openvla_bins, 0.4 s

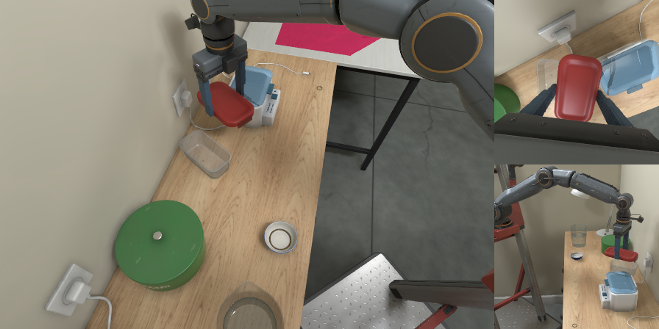R -61 -174 795, 1 57 82, 75 -55 37, 97. Camera 728, 0 -57 -82

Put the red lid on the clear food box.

101 144 143 127 120 116 183
